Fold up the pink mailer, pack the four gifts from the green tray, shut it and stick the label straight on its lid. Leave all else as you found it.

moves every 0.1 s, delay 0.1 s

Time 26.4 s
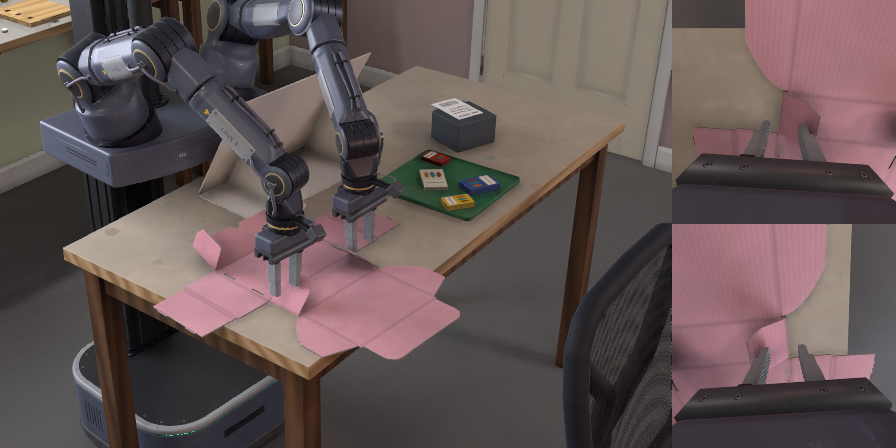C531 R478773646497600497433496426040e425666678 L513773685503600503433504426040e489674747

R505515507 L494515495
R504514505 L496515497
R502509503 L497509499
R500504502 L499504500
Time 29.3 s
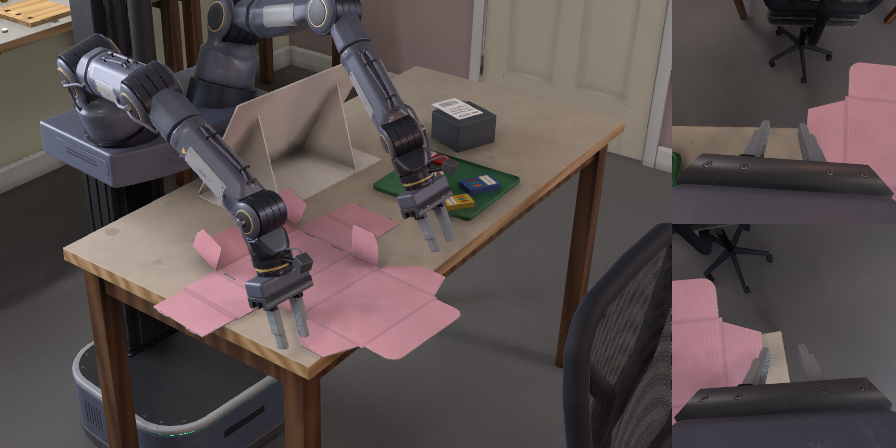C531 R483772604522594475432497427040e419682668 L555772684537588471434503425040e499673755

R499500501
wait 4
R499499502
L500498502
hold
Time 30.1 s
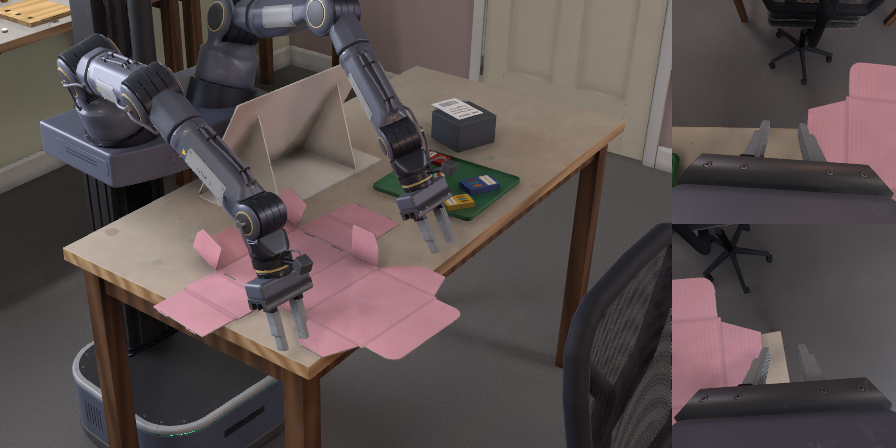C531 R482773604522594475432497427040e419682668 L555772685538588471434503425040e499673755

hold
hold
R499513504 L497514499500500501500
R499525506500501499500 L495527497
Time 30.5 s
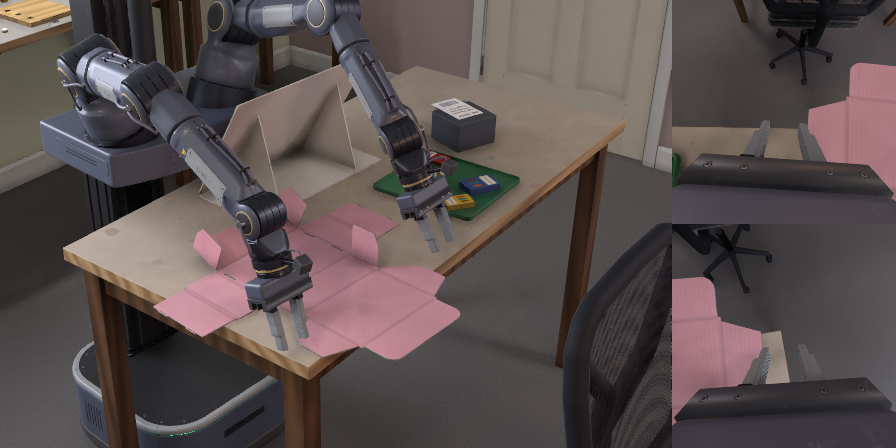C531 R483774604523594475432496427040e419683668 L555773684538588471434503425040e499674755

R499524506 L495526497
R501510504 L496511497
R503501506499500500500 L495502497
R505500508 L494500496500501500500
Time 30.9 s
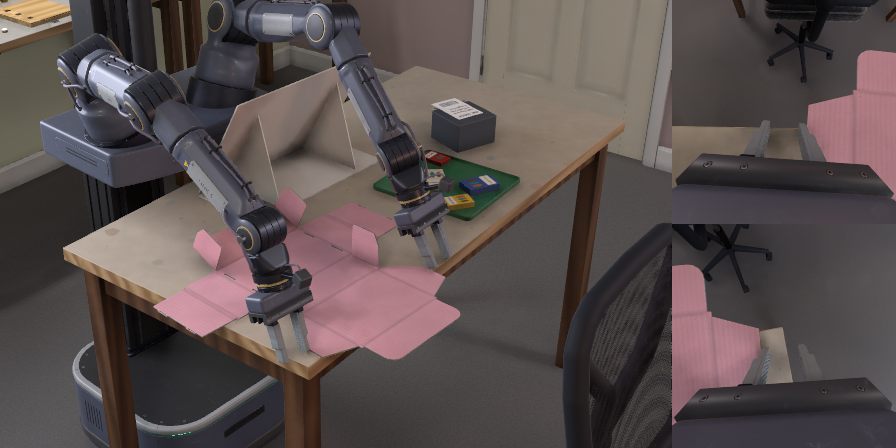C531 R483781606523594474431497427040e420686668 L553780683537588471434503425040e498680752

L495500497
R503500505
R503496505 L496496498
R503492505 L496492497
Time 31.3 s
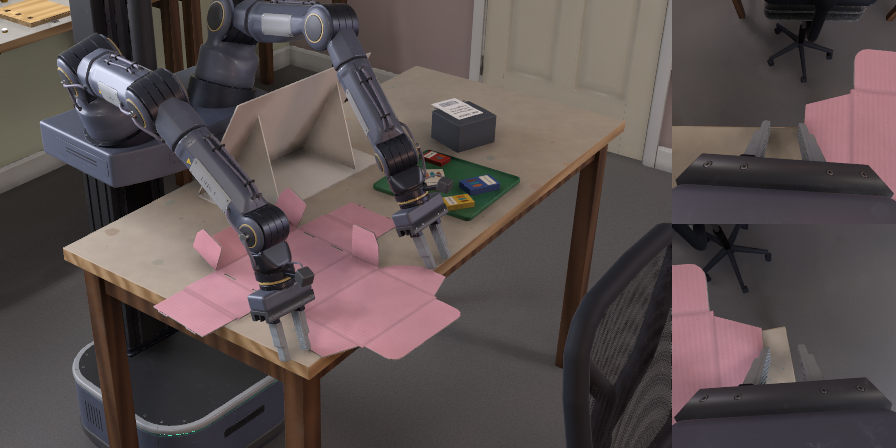C531 R483780607522594474431496427039e421685669 L553780683537588472434504425039e498680752

R504485506 L495485496
R506481508 L493480495
R508478511 L490477492
R508479511 L490478491
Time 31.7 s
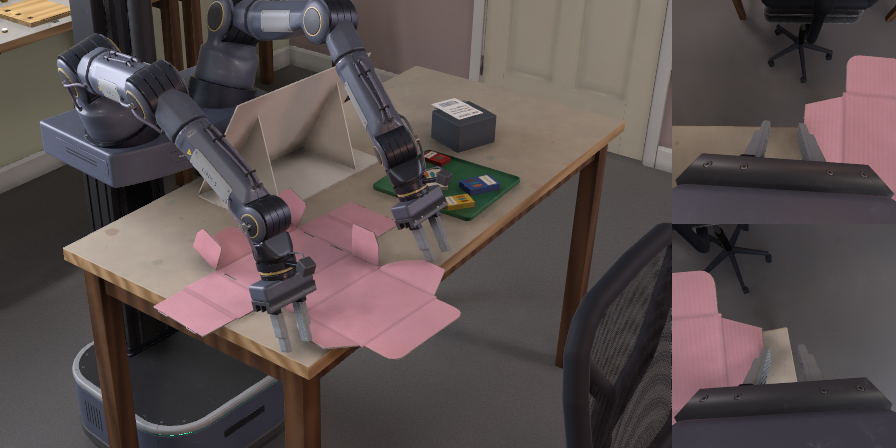C531 R484774608522594473431495427039e421680670 L552774681538588472434504425039e497675752

R503485505 L496485497
R496494497 L503495504
R491508491 L508509511
R491518491 L508518511
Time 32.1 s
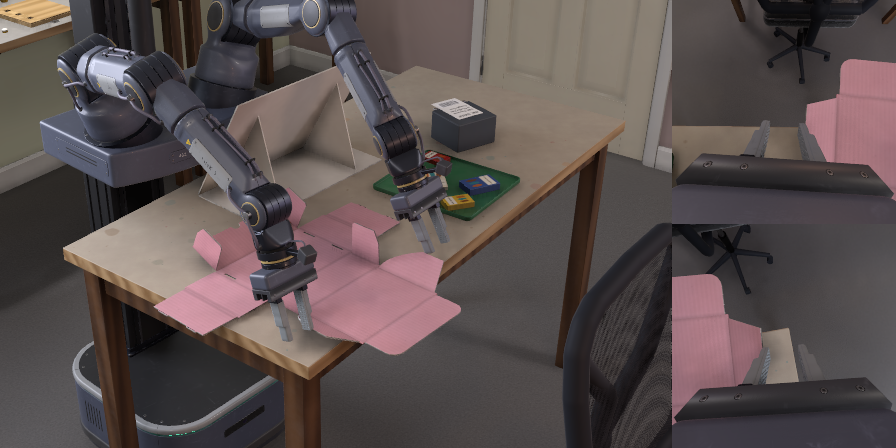C531 R484772607523594474431496427040e420679670 L553772682537588471434503425040e497674754

R495522496 L504522507
R501518502 L499519499
R505510507 L494511495
R506501509 L493501494
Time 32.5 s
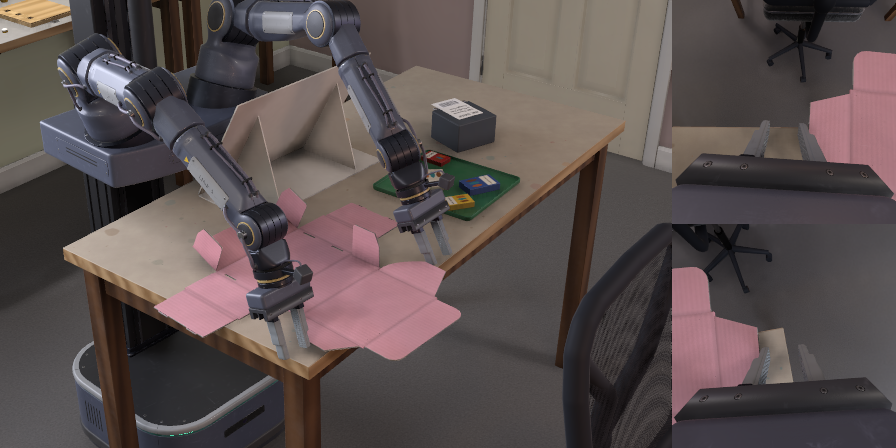C531 R484780606523594474431496427039e420685669 L553780682537588471434503425040e498679752

R506489509 L492489494
R508481512 L490481492
R510479514 L487478488
R512481516 L486480486
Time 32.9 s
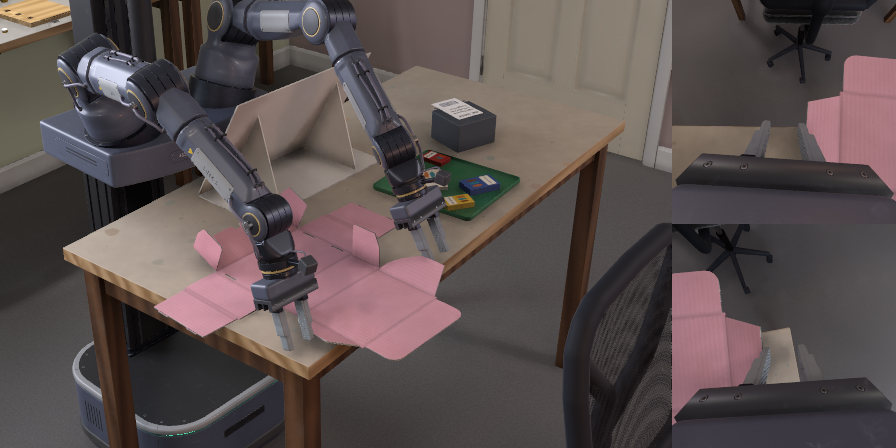C531 R486773609523594473431496427039e421680671 L551774680538588471434504425039e496675752

R514484518 L484484484
R516488520 L483488483
R517495521 L481494482
R517500521 L482500481
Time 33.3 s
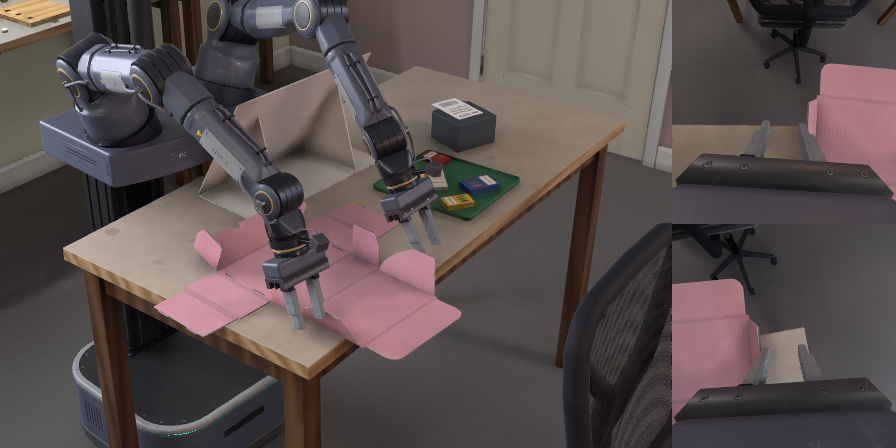C531 R491768615523594474431497427040e424675674 L545768674537588471434503425040e492674749

R516499521 L482500482
R515499520 L483499483
R512501517 L485501486
R511504515e508507504 L487503487
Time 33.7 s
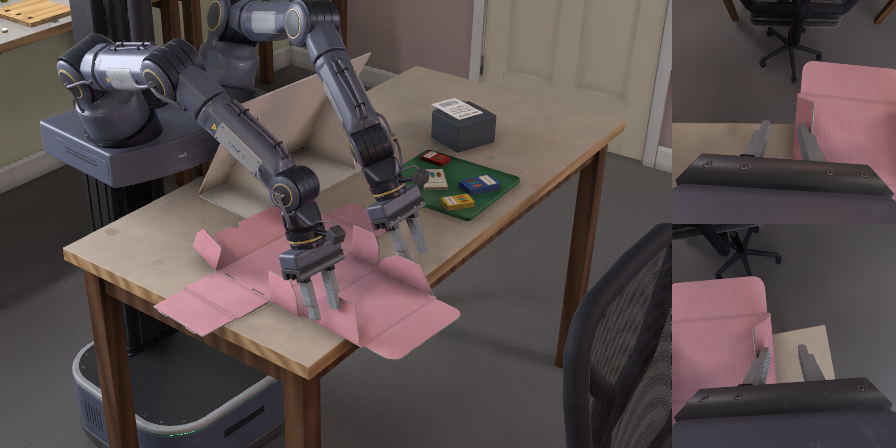C531 R498769623523594474431496427040e429675678 L538769666537588471434503425040e487677745

R509507512e506510502 L490506490
R509509512 L490508491
R508510510 L491511492
R507511509 L493512494
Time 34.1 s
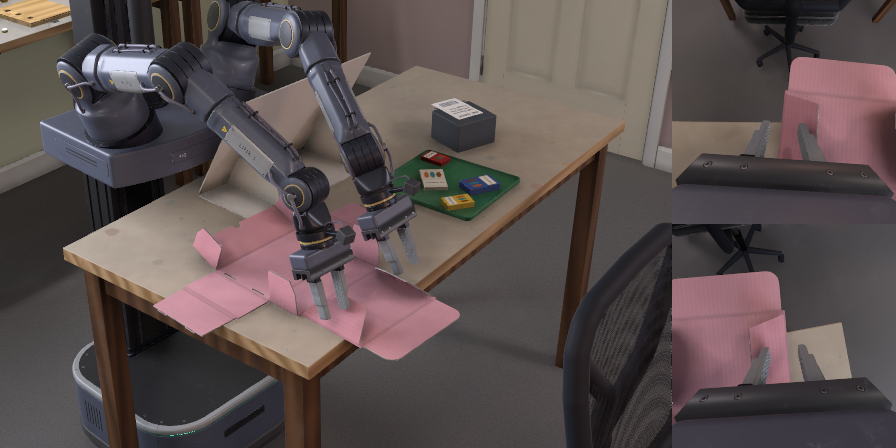C531 R501773626523594474431496427040e431677679 L535772662537588471434503425040e485682742

R505513507 L495514495
R503514505 L496514497
R501510503 L497510499
hold
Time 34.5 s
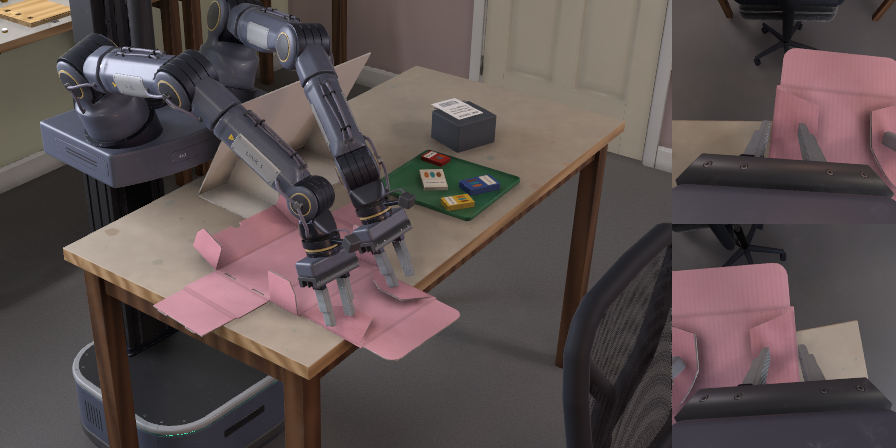C531 R503778628523594474431497427040e433681680 L533778661537588471434503425040e484687741

hold
hold
R499490501 L500490503
R497480499 L502480504
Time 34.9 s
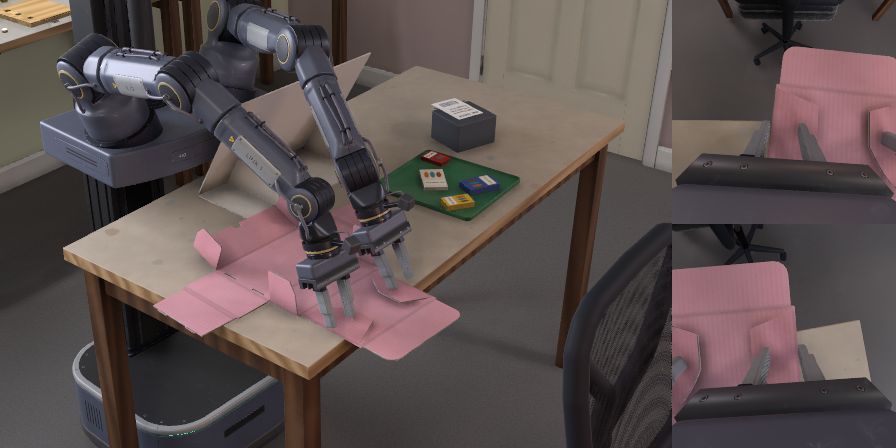C531 R503777628523594474432497427040e433681680 L533777661537588471434503425040e484686741

R494469495 L505469508
R490464491 L508464511
R489461489 L510461513
R490466490 L506467513501502500510
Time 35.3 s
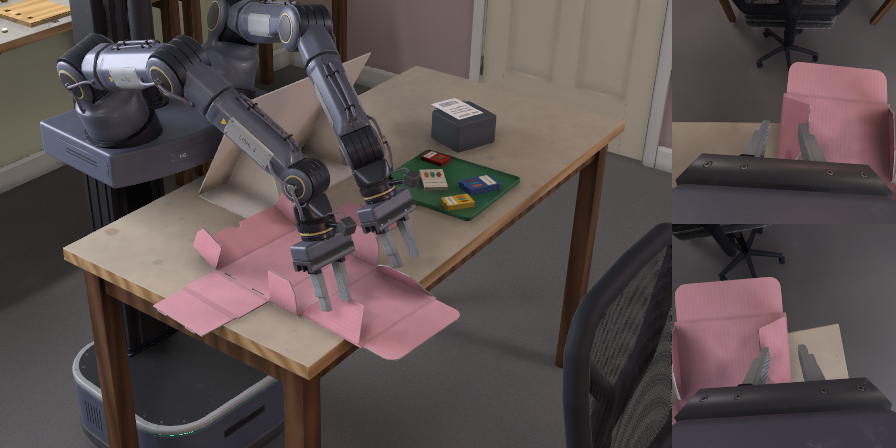C531 R500763625523594474432497427040e429671679 L536763664537588471434503425040e485674745

R495480495500500499500 L488480513505513501500
R499494499499499498500 L469493512509526501500e510481515
R501501503499499497500 L459499512512533501500
R502501503499499496500 L457500513512534502500
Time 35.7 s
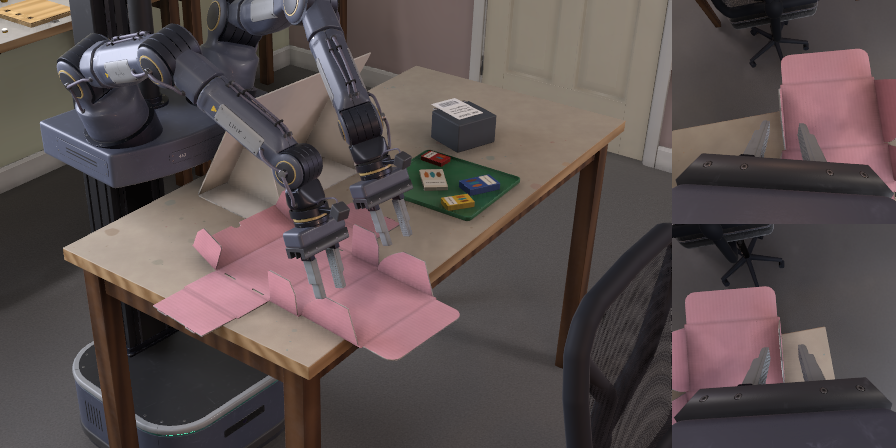C531 R499759623525593474432498427040e426668678 L527759669527592471414509449050e489665751

R502501502499500496500 L457499514512534502500
R501501502499500497500 L458500515512534502500
L457502515512535502500
L458504515512534502500
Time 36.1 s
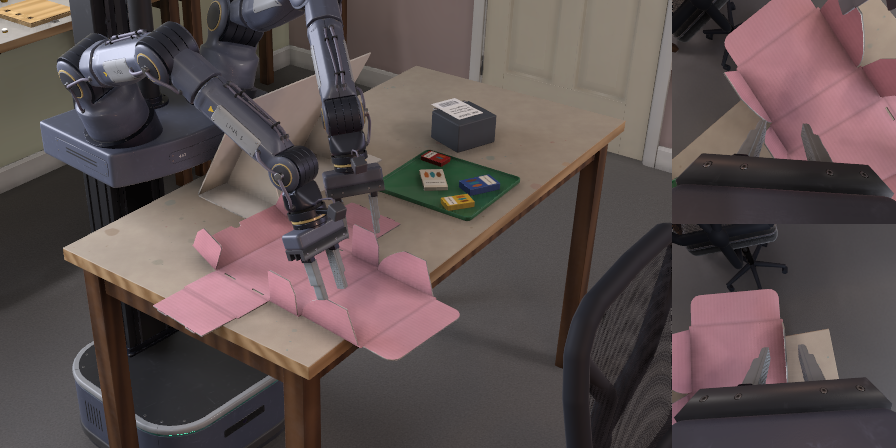C531 R500760624529592473432500427040e425667678 L509759675512597478401512497050e491661754

L458508516512534501500
L460512517512535501500
L462515517512534502500
L465518517512532502500
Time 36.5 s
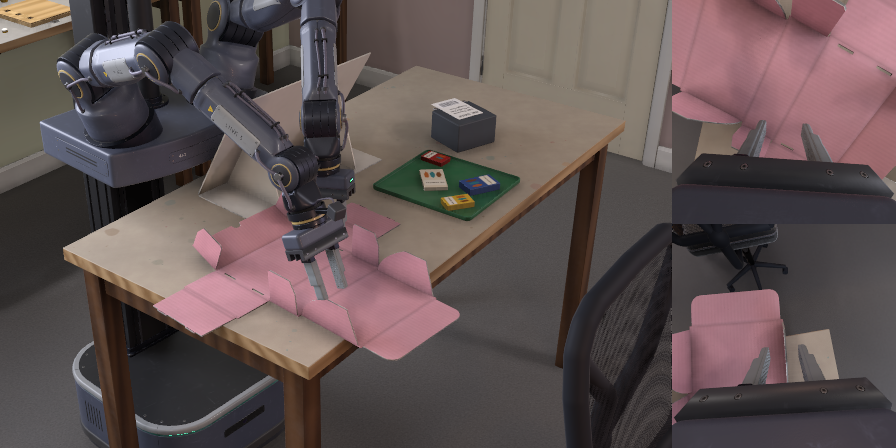C531 R500760624529592473432500427040e425667678 L493764681502600491412506547050e490663753

L469519516509524501500
L474519514505515501500
L482514509
L491507505501502500500
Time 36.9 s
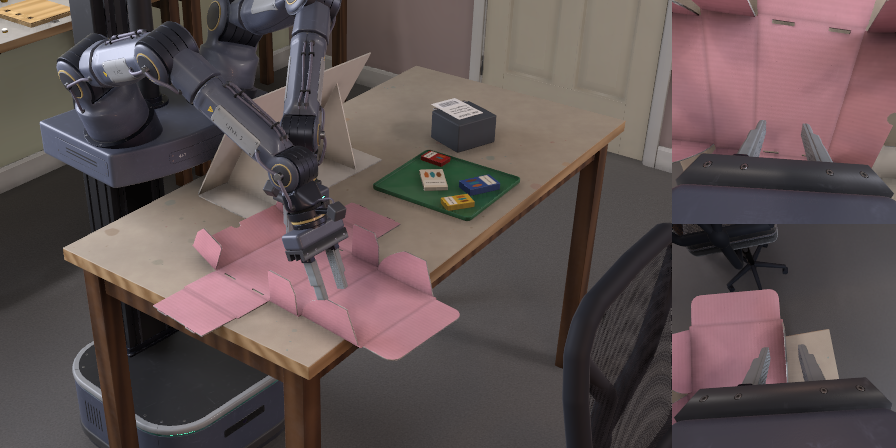C531 R500760624529592473432500426040e425667678 L482771687500600500426500567050e489666750

L498501502
hold
hold
R498518502501500501500 L499512501499500500500
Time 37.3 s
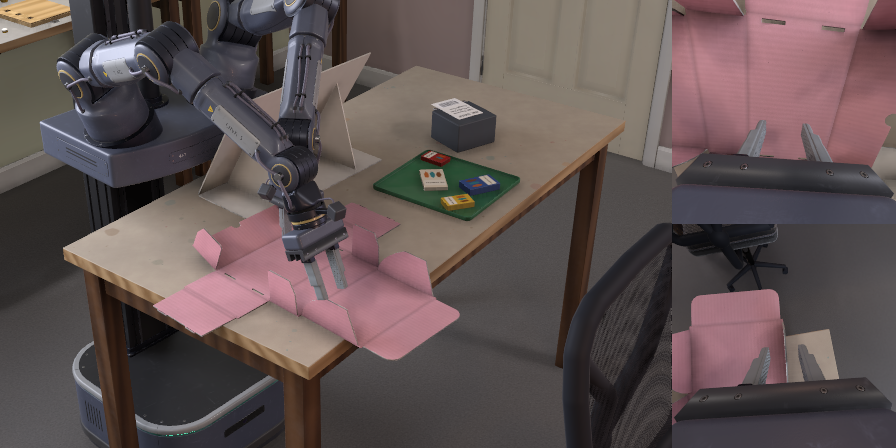C531 R500760624529592473432500426040e425667678 L482772687500600501426500567050e488666750

R497536502502501502500 L499523502499501501500
R498545502 L500525502
R500537501 L501517501
R500525502 L499513501
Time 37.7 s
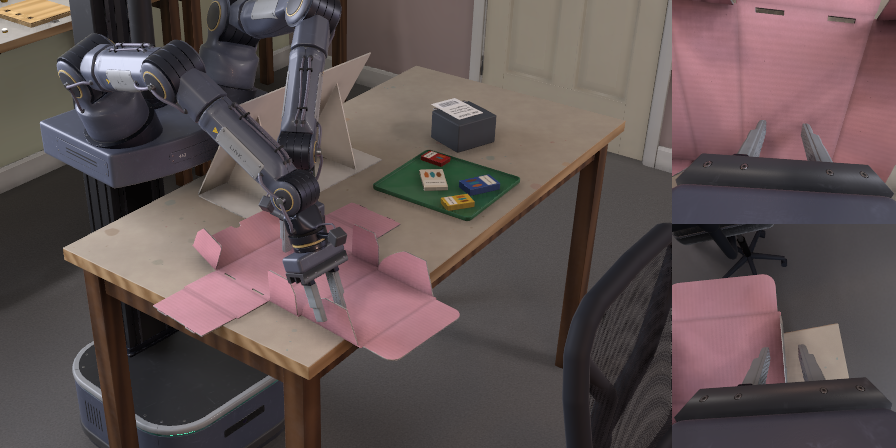C531 R499775624527593475432500427040e429678677 L482780687499600500427500568050e489672748

R499514502 L499511501
L499510501
hold
R500500500
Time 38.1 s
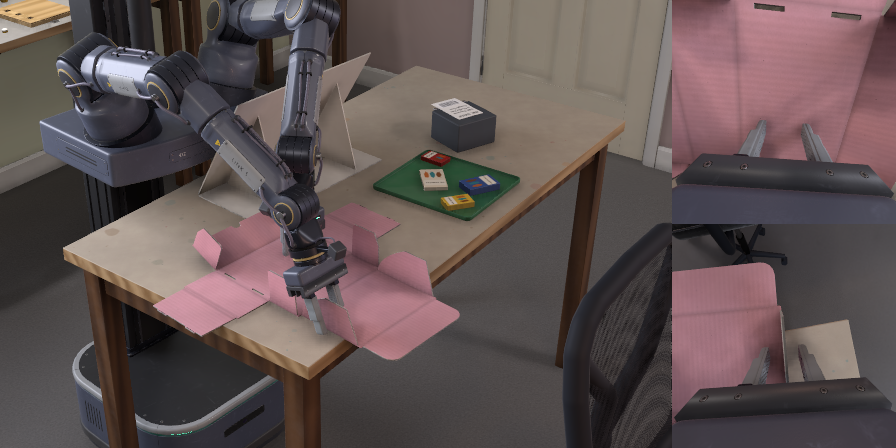C531 R499779625528593474432500427040e429681676 L482781687500600500427500568050e489673747

R500500500500500501460
hold
hold
hold
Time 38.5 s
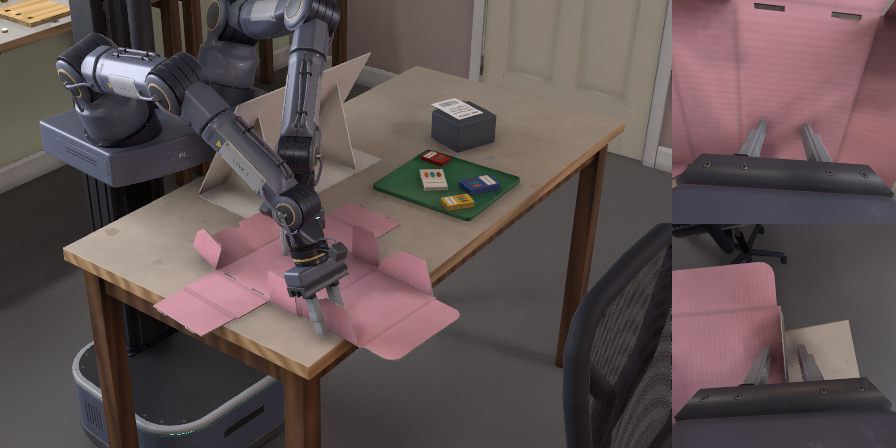C531 R499779624527593474432499427023e430681677 L482781687500600500427500568050e488673747

hold
hold
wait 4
R500499499
hold
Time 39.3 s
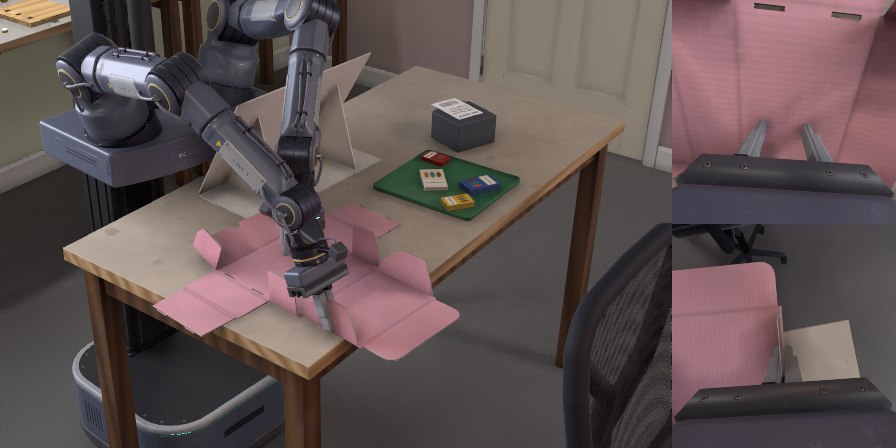C531 R499779624527593475432500427002e430681677 L482781687500600500427500568050e489673747

hold
R499486499494500494500
R497473501488500488500
R494466503486500485500
R493467506486500485500
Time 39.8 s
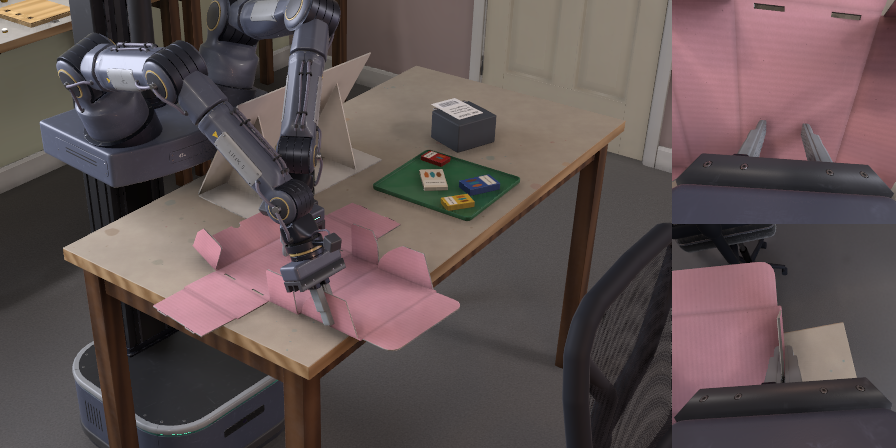C531 R499773625537586465432500427002e429669680 L482781687500600500427500568050e488673747

R491468508487500485500 L499510503
R489469510487500486500
R488472511488500487500
R487474512487500486500
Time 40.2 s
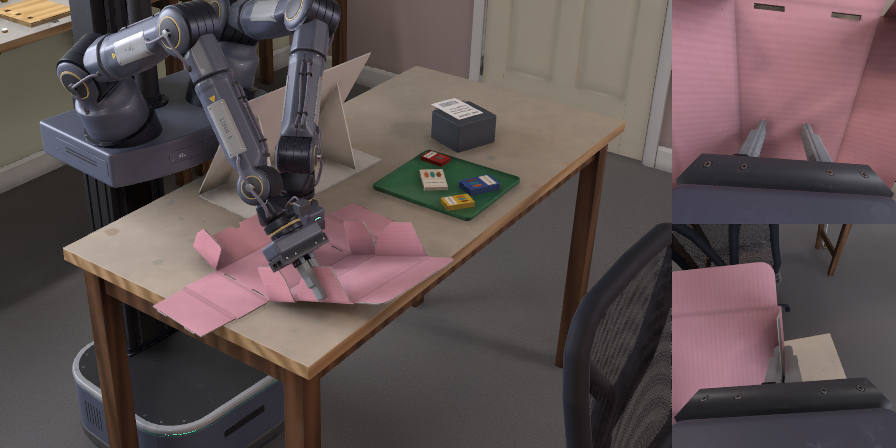C531 R495761628555567449432500427002e439658699 L482781686500600500427500568050e489673747

R486476513487500486500
R484477514487500486500
R483479514488500487500
R482481515488500487500
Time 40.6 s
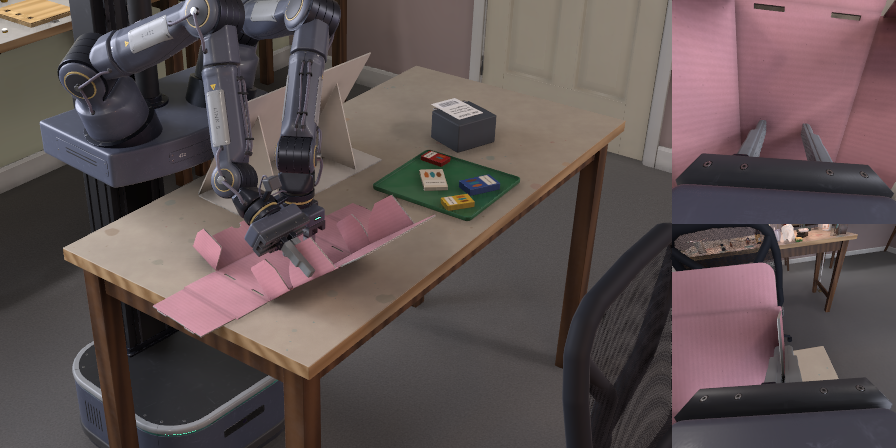C531 R490752633566542438432500427002e445660710 L482781686499600499427500568050e489673747

R481482516487500486500
R482485516487500487500
R488490510492500492500e507512505
R496496503498500498500e503503503
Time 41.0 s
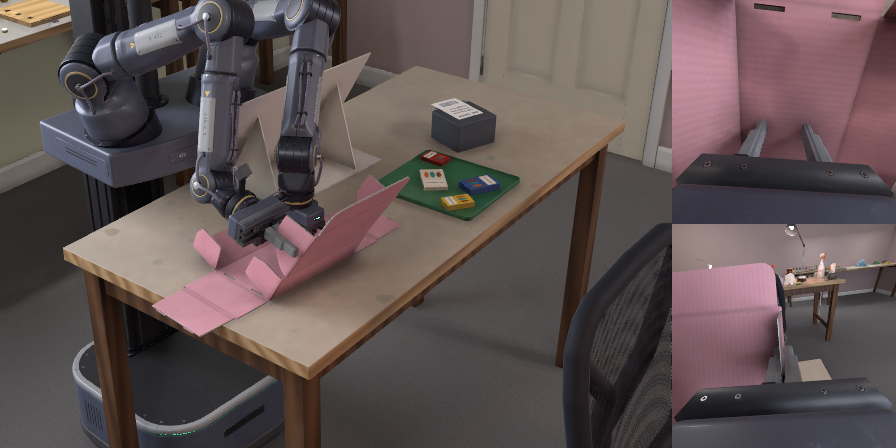C531 R483745639572516433432500427002e449666712 L482781686499600499427500569050e489673747

R506504494505500506500
R514510488511500512500
R517514485514500515500
R516514486514500516500
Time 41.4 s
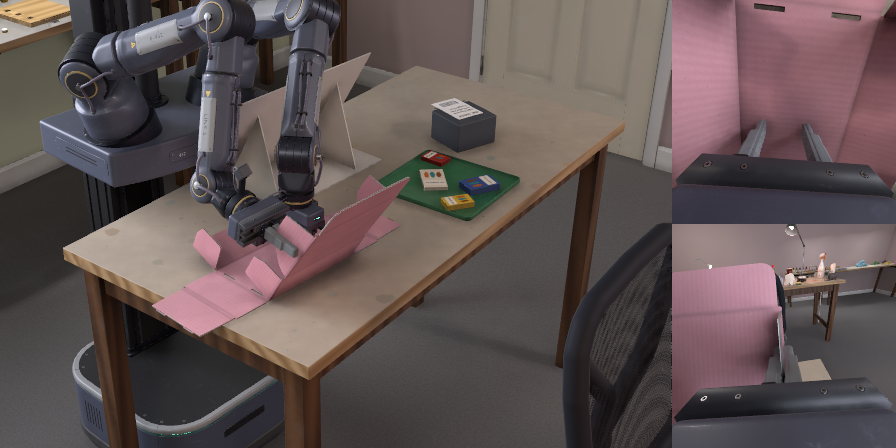C531 R486748636570529435432501427002e446661711 L482781686499600499427500569050e489673747

R515516487514500516500
R515518488514500516500
R513520490513500515500
R512521491513500515500
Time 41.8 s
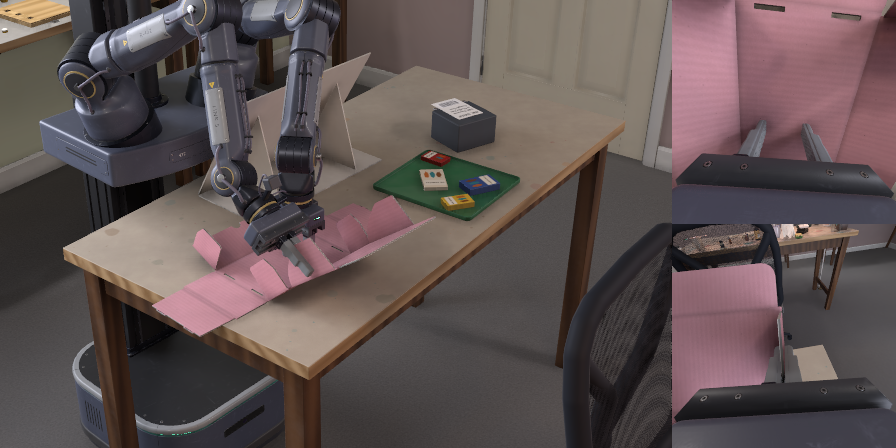C531 R492756630560557444432500427002e440657703 L482781686500600499427500569050e489673747

R511522493513500515500
R509522494514499515500
R507520496514499515500
R505518497514500515500
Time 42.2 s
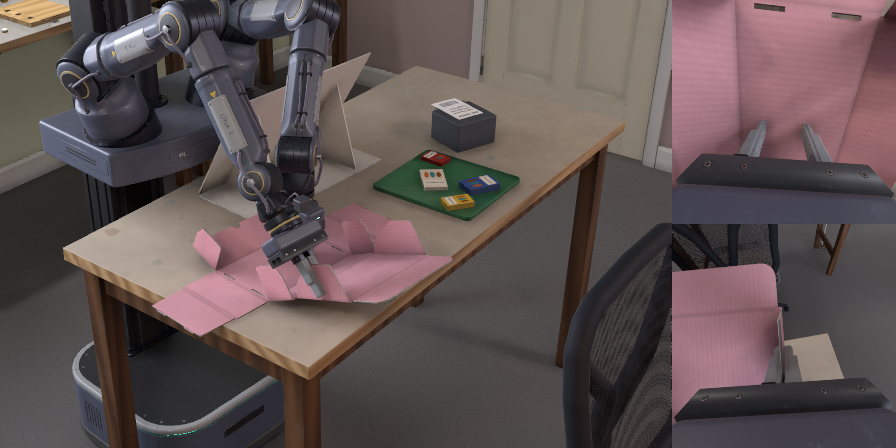C531 R497765626546578457432500427002e429662684 L482781687499600500427500568050e489673747

R504516498513500515500
R503514500514500515500
R501511501514500515500
R499508503513500514500
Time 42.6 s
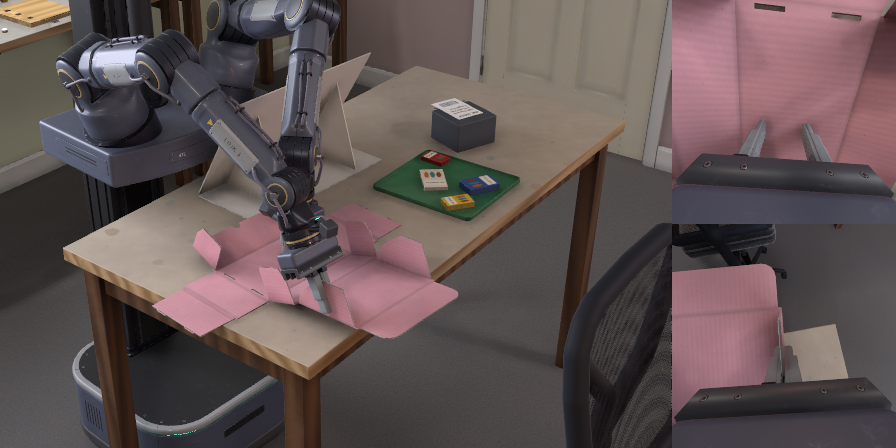C531 R498772625526593475431500427002e426676675 L482781686500600500427500568050e489672747

R498504503509500510500
hold
hold
hold
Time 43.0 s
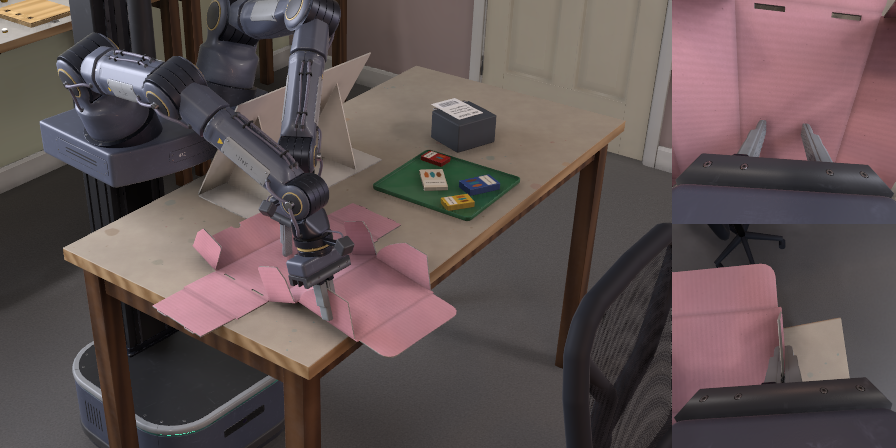C531 R498773625519596481431500427002e429682675 L482781686500600500427500568050e489672747

R497496504503499503500
R495493506505499505500
R493491508506500507500
R491489510506500507500
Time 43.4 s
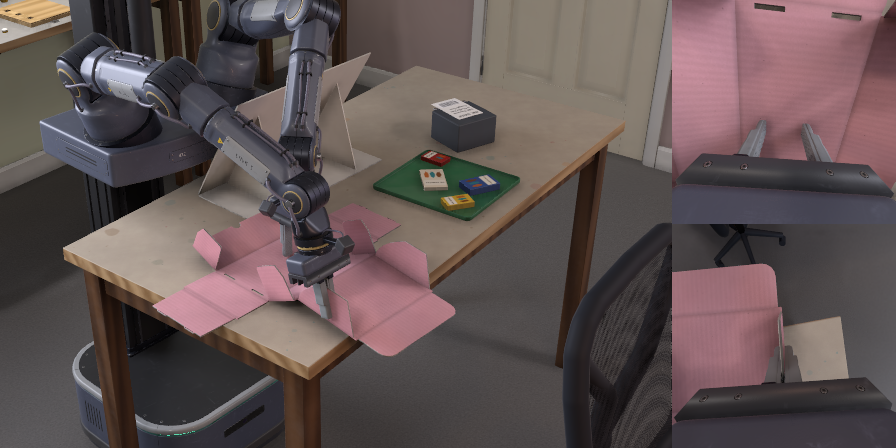C531 R497772625516598485432500427002e429683675 L482781686500600500427500568050e489672747

R489488511506500506500
R487487513505499505500
R486488514504499504500
R484489515503500504500
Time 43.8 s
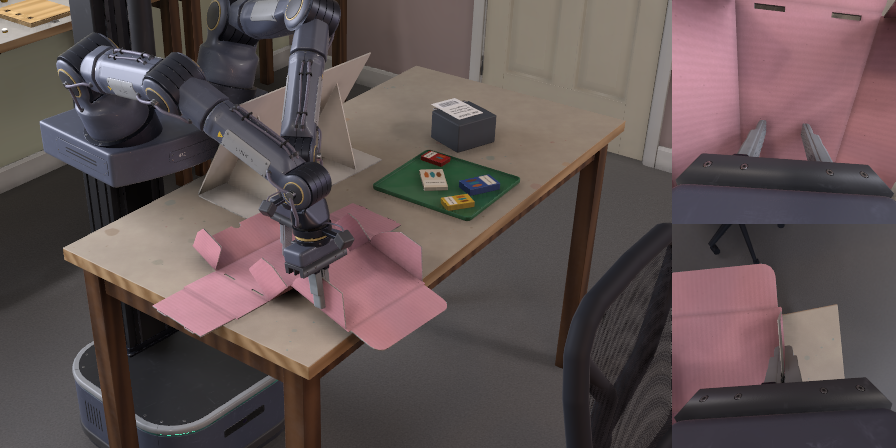C531 R494768629511599490432500427002e427677675 L482781686500600500427500568050e489672747

R483491516503500504500
R482493517503499504500
R483496516504499504500
R484497515503500503500
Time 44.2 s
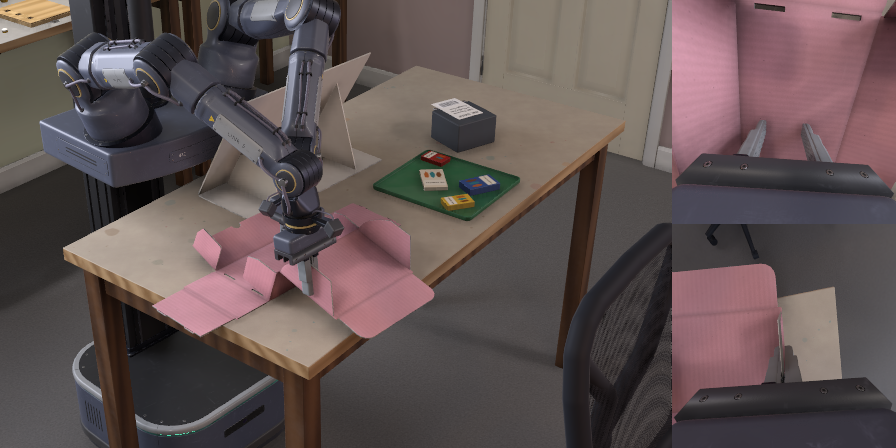C531 R487765635508599492432500427002e424669676 L482781687500600500427500568050e489672747

R489494510498500498500
R495490505492500492500
R498487502490499489500
R497487502489499488500
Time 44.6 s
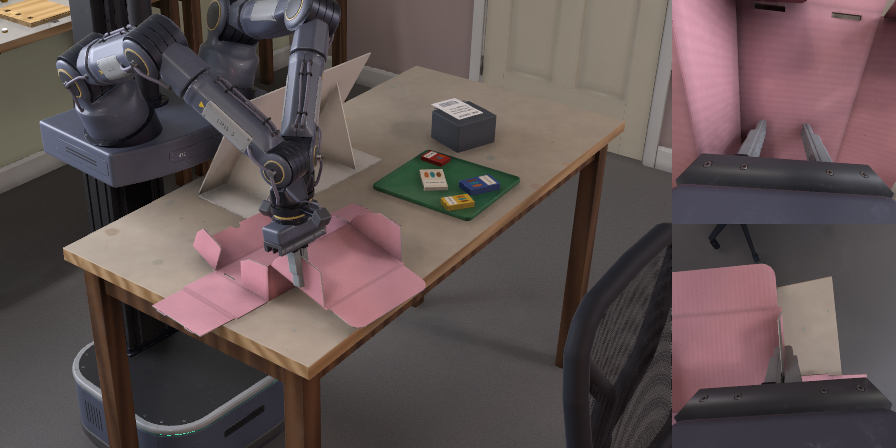C531 R485762637516597484431499427002e419659678 L482781687500600500427500568050e489673747

R497487502488500487500
R496487503488500487500
R495488504487500487500
R494490506487500486500
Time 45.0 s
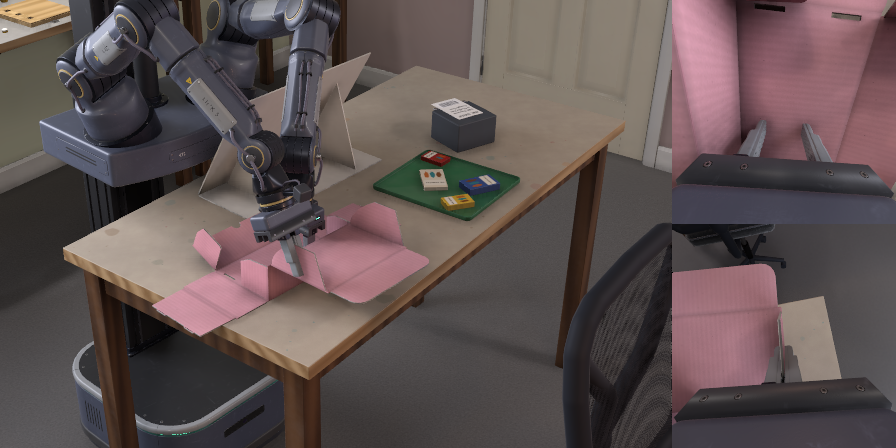C531 R485757637534588468431500427002e419647686 L482781687500600500427500568050e489673747

R493493507487499486500
R493494507487499485500
R493495507486500484500e553517563
R492496506486500485500e546525552
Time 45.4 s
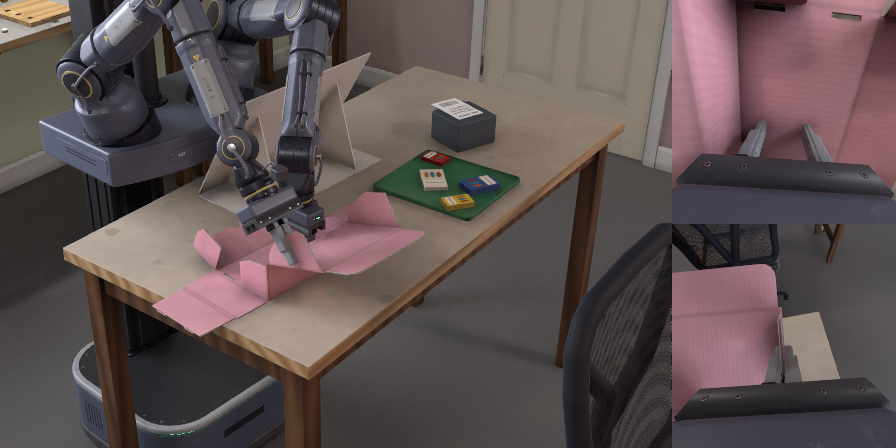C531 R483752639550573454431500427002e434645707 L482781687500600499427500568050e489673747

R493500505490500490500e531523533
hold
hold
hold
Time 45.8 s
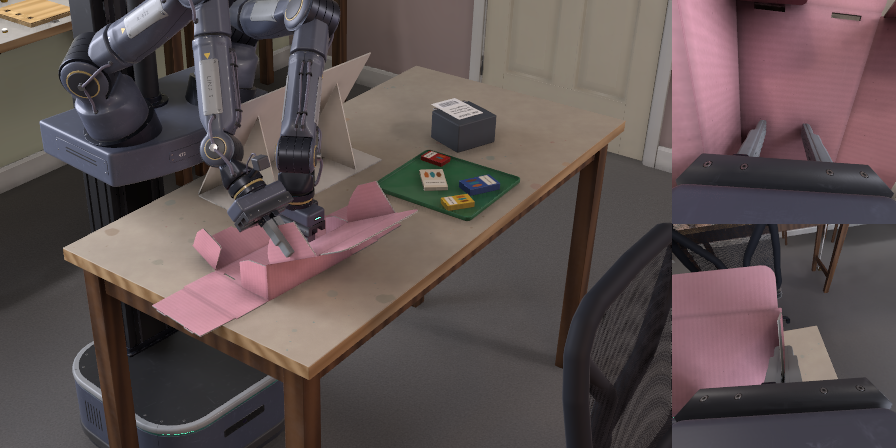C531 R482749641557562446431500427002e440648715 L482781687499600499427500568050e489673747

L498490505500500499540
L497470509499501499540
L492459517498502498540e503462520
L487464529498504498540e502459524
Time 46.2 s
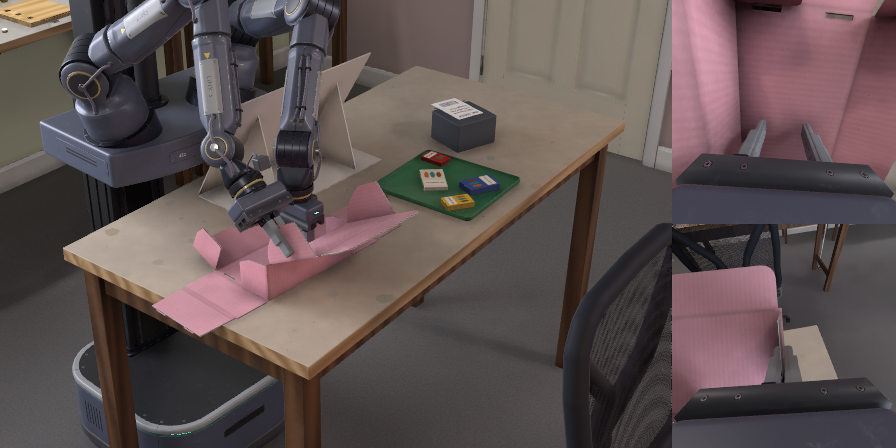C531 R482749641557562447431500427002e440648715 L480772690501600498428502570050e489664751

L483477539498505498540
L481487544498504498540
L480493546499504498535
L481497547499504499500
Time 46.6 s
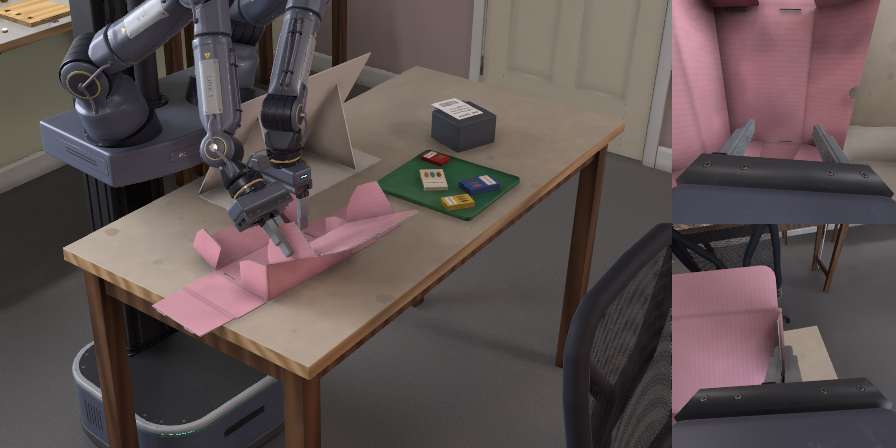C531 R482749641557562446431500427002e440648716 L473765707504600495433506574094e487648761

L489509543499503499500
L496519538
L500515523
L500506510
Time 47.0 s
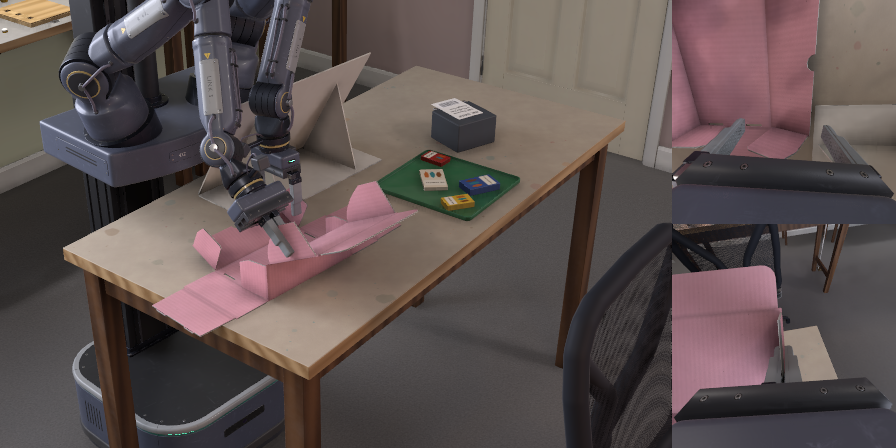C531 R482749641557562446431500427002e440648716 L471769722505600494435508575110e484644763

hold
hold
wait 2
L500501499
hold
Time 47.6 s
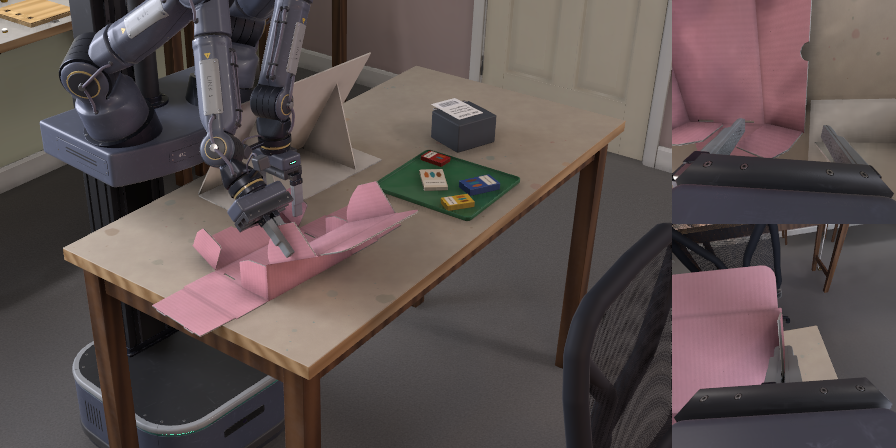C531 R482749641557562446431500427002e440648716 L471770722504600494435507575110e484644763

hold
L499500500
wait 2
L502513499501500500500
L505524497
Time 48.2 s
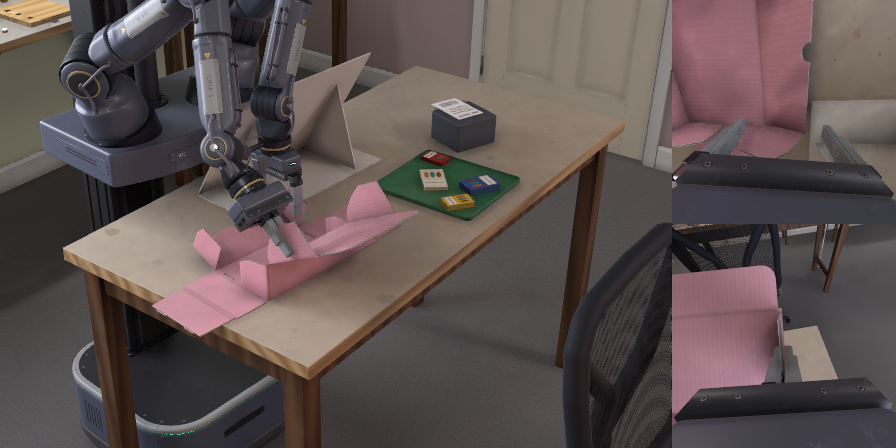C531 R482749641557562446431500427002e440648716 L471771722504600494435507575110e485646761

L508520494
L510506491
L511488489498500499500
L511477489497500497500
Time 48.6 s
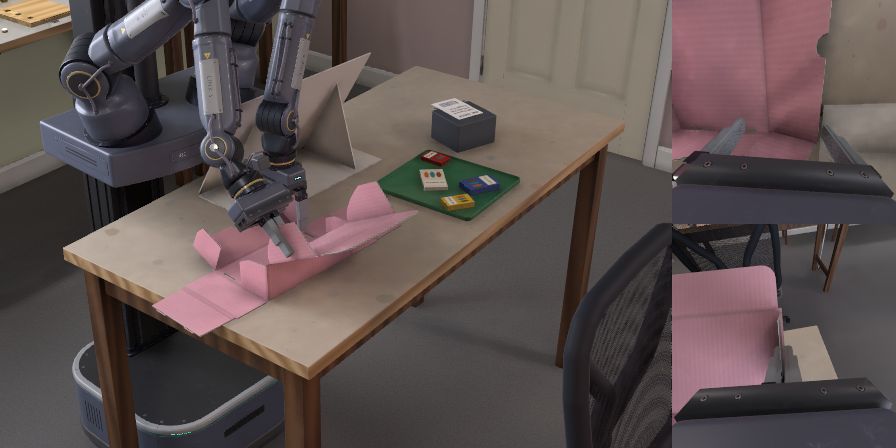C531 R482749641557562446431500427002e440648716 L475776719505600494435507575110e487650759

L512474489495500496500
L513477487494500495500
L515481485494500495500
L516484484495499495500
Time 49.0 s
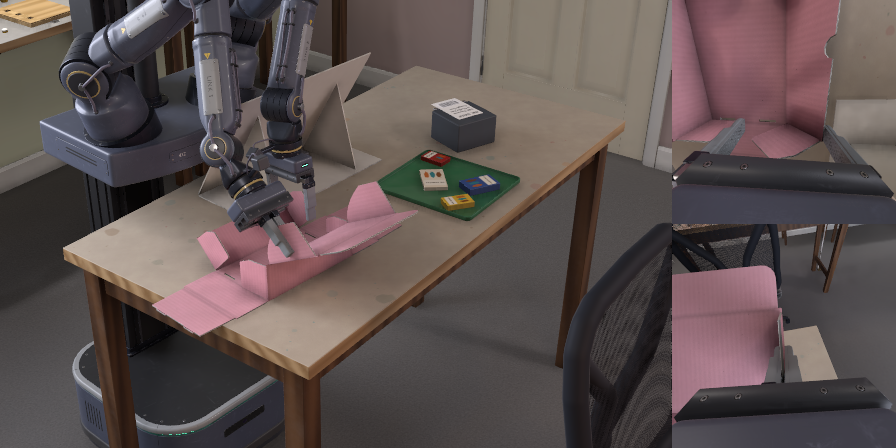C531 R482749641557562446431500428002e440648716 L480767715510599489436515575110e485644764

L516489487497495498500
L516493491500490500500
L515495495501488502500
L513495496502488502500
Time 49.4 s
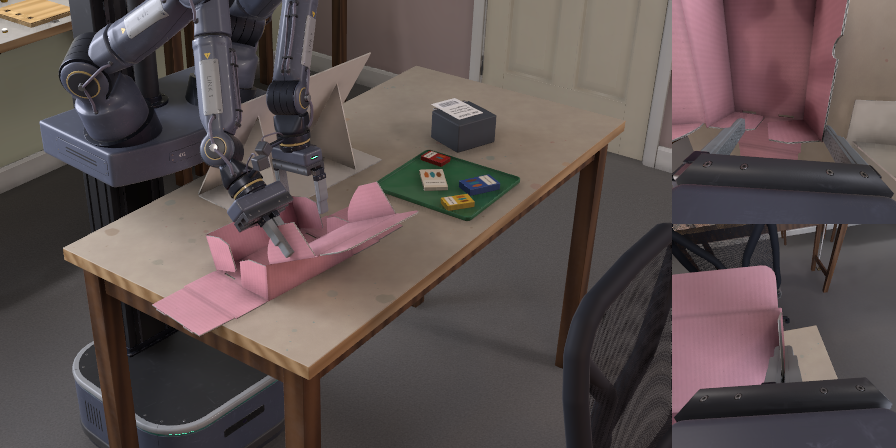C531 R482749640557562446431500428002e440648716 L486763710513598488429517569110e487644765

L509496498501492501500
hold
hold
hold
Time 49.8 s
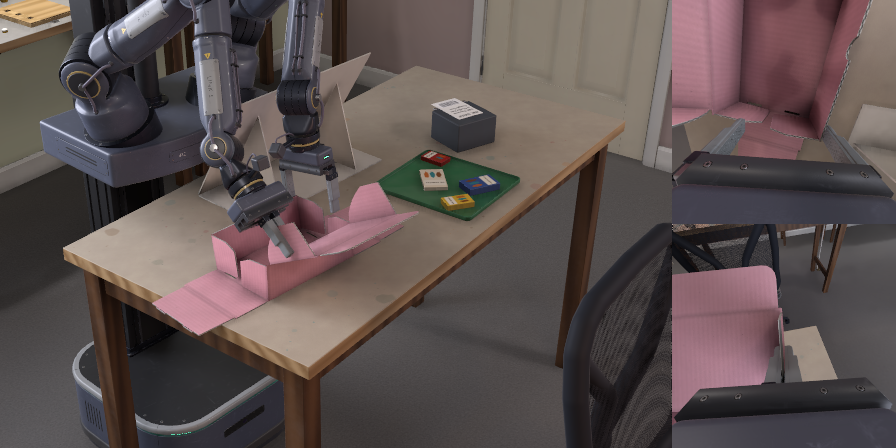C531 R482749640557562446431501428002e440648716 L489763710512599491423515562110e488645765

L504501498502501503500
L508504498504502505500
L508506499504501505500
L504507500503500504500
